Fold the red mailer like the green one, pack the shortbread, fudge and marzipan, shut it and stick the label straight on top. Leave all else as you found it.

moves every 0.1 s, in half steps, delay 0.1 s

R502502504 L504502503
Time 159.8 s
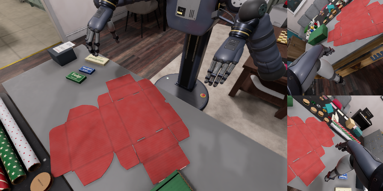C549 R462573384500600500435500424096t515488623i521606624m504606625r487607622l472604602e448555474 L568592360501600500565500576096t515512623i521394624m504394625r487393622l472396602e638604377

R502496504 L504496503
R504482503e505486491 L503482501e490480494
R503470501e505472491 L501470502e494466496
R504470503e505472491 L502472504e495466498
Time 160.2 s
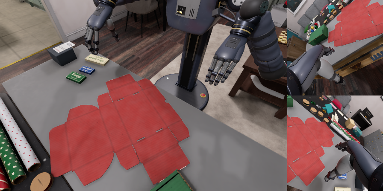C549 R462569384500600500435500424096t515488623i521606624m504606625r487607622l472604602e448552474 L568589360501600500565500576096t515512623i521394624m504394625r487393622l472396602e638600377

R502484504e505486491 L504484503e494480496
hold
hold
hold
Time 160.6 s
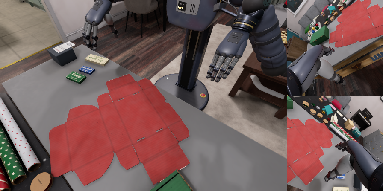C549 R462567384500600500435500424096t515488623i521606624m504606625r487607622l472604602e448549474 L568587360501600500565500576096t515512623i521394624m504394625r487393622l472396602e639598377

hold
B500500501
B499500506
B498500515
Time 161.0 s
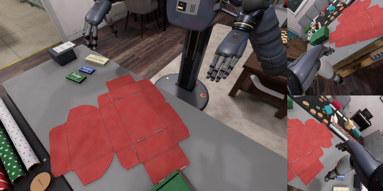C549 R462567384500600500436500423096t515488623i521606624m504606625r487607622l472604602e448549473 L569586360501600500564500576096t515512623i521394624m504394625r487393622l472396602e639598377

B498500525
R507500501 B497500535
L505502502 B495500543
B494500551
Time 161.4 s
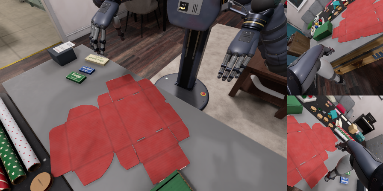C549 R474567374500600500444500417096t515488623i521606624m504606625r487607622l472604602e451549461 L582587361501600500556500583096t515512623i521394624m504394625r487393622l472396602e651598385

L506500504 B494500558
R503500503 B493500565
R504500501 B492500570
B492500574
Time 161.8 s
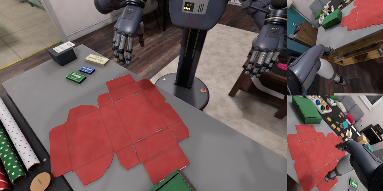C549 R499567358500600500461500408096t515488623i521606624m504606625r487607622l472604602e460549440 L608587367501600500539500592096t515512623i521394624m504394625r487393622l472396602e670598404

B492500578
L502500504 B492500580
B491500580
B489499580
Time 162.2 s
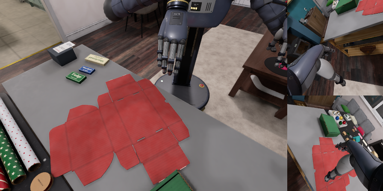C549 R532566347500600500484500401096t515488623i521606624m504606625r487607622l472604602e476549415 L635585381501600500517500599096t515512623i521394624m504394625r487393622l472396602e689598431

B488500579
B492500575
R536496505 B494500572
L516508510 B494500567
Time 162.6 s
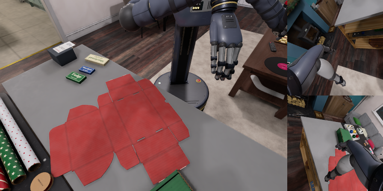C549 R569567343500600500507500400096t515488623i521606624m504606625r487607622l472604602e501548396 L661586400501600500493500600096t515512623i521394624m504394625r487393622l472396602e700599467

L499504508 B494500559
R488504498 L496506500 B495500550
Le494496447 B496500542
B497500534
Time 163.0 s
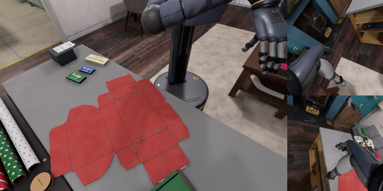C549 R592567345500600500523500403096t515488623i521606624m504606625r487607622l472604602e517549387 L674586416501600500477500597096t515512623i521394624m504394625r487393622l472396602e702600488

B498500525
R507494513 B498500515
R502498508 L507508508 B500500505
B506500501
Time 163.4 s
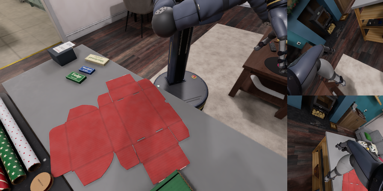C549 R600566347500600499528500404096t515488623i521606624m504606625r487607622l472604602e523548384 L679586423501600500472500596096t515512623i521394624m504394625r487393622l472396602e702600496

B516500503
B527500506
B538500507
B547500509
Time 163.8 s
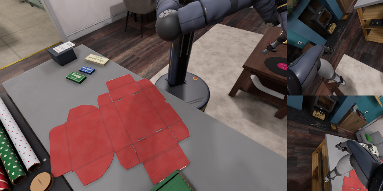C549 R606567336500600500530500405096t515488623i521606624m504606625r487607622l472604602e528549372 L683586413502600500470500595096t515512623i521394624m504394625r487393622l472396602e706600487

B554501512
B559501515
B563501515
B565501515
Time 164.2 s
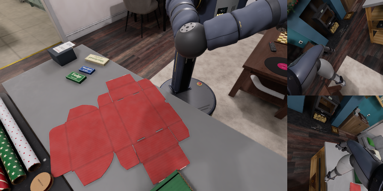C549 R621567313500600500534500406096t515488623i521606624m504606625r487607622l472604602e542549345 L695586394501600501466500594096t515512623i521394624m504394625r487393622l472396602e714600469

L504506505501500503500 B565501517
B563501517
B559501516
B554501514
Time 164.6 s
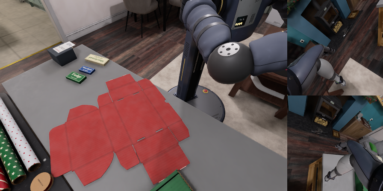C549 R638565291501600499539499408096t515488623i521606624m504606625r487607622l472604602e559549317 L707585375501600500461500592096t515512623i521394624m504394625r487393622l472396602e724600448

L511514486 B548501512
B540500509
B529500507
B518500506
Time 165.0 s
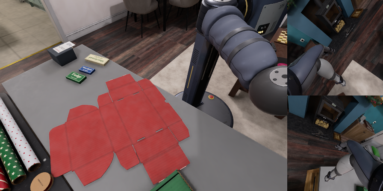C549 R652568273499600500541501409096t515488623i521606624m504606625r487607622l472604602e569549299 L719588359500600501458499591096t515512623i521394624m504394625r487393622l472396602e731599433

L487494510 B507500505
B501500501
L481490508 B499500496
B500500488
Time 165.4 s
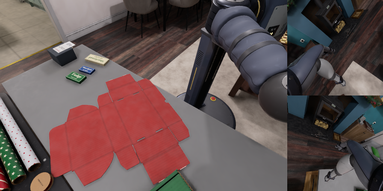C549 R650567271500600500541500409096t515488623i521606624m504606625r487607622l472604602e565549297 L718586357500600501459499591096t515512623i521394624m504394625r487393622l472396602e733599428

B502500478
L500504500500500500500 B503500469
R490500500 B504500461
B505500455
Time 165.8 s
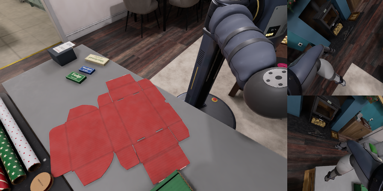C549 R639567267500600500533500406096t515488623i521606624m504606625r487607622l472604602e554550301 L713587347500600501467499594096t515512623i521394624m504394625r487393622l472396602e734598416

L497498505 B505500450
B505500446
B506500441
B506500436
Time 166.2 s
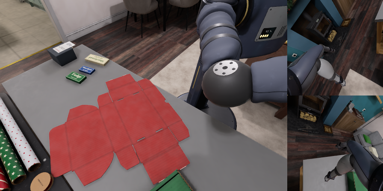C549 R614567263500600500517500402096t515488623i521606624m504606625r487607622l472604602e536549310 L700587329501600501483499598096t515512623i521394624m504394625r487393622l472396602e732598393

L497500503 B506499431
R496500505 B507499428
B507499425
B507499422
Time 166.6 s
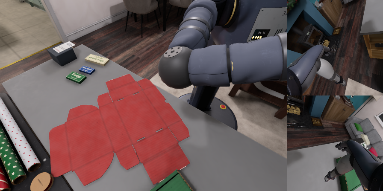C549 R580567263500600500495500400096t515488623i521606624m504606625r487607622l472604602e515549326 L679586309501600501505499600096t515512623i521394624m504394625r487393622l472396602e724598364

L502500502498502500500 B508499420
B508499419
L500500504500500500500 B508499417
B507499417
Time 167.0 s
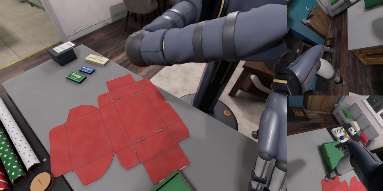C549 R543567272500600500471500404096t515488623i521606624m504606625r487607622l472604602e496550349 L650586292501600500530500595096t515512623i521394624m504394625r487393622l472396602e708598334

B507499417
B508499418
B508499420
L500502502 B507499423
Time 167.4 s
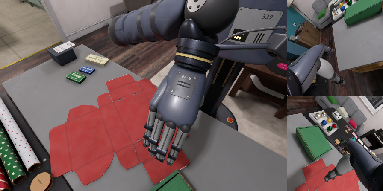C549 R509567291500600500447500415096t515488623i521606624m504606625r487607622l472604602e483549377 L618586283501600500553500585096t515512623i521394624m504394625r487393622l472396602e685598309

B506499425
B506499427
L503500503 B507499431
B507499435
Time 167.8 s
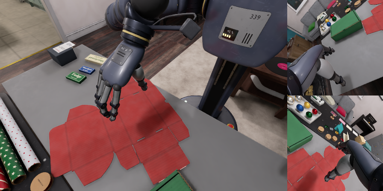C549 R484567314500600500430500429096t515488623i521606624m504606625r487607622l472604602e478550404 L588586282501600499571500571096t515512623i521394624m504394625r487393622l472396602e659598292

R503502501 B506499440
B505499445
B504499450
L506500501 B504499456
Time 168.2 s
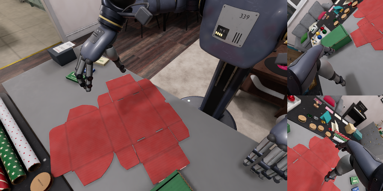C549 R469567335500600500418500442096t515488623i521606624m504606625r487607622l472604602e478550425 L565586285501600499582500557096t515512623i521394624m504394625r487393622l472396602e637598283

B503499462
B503499468
R504500499 B502499474
B502499481
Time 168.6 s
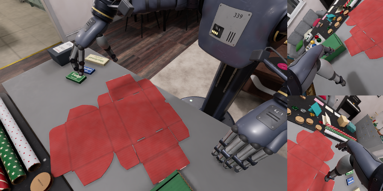C549 R461567348500600500413500451096t515488623i521606624m504606625r487607622l472604602e479550437 L552586289501600499587500549096t515512623i521394624m504394625r487393622l472396602e624598280

B501499488
R504500498 L506502500
hold
hold
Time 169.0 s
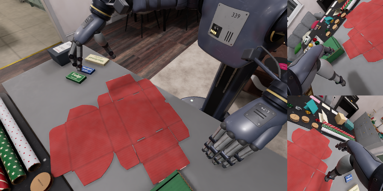C549 R460567351500600500412500453096t515488623i521606624m504606625r487607622l472604602e480549439 L550587290501600499588500547096t515512623i521394624m504394625r487393622l472396602e621598280

hold
hold
B500500500 E494503
E475513
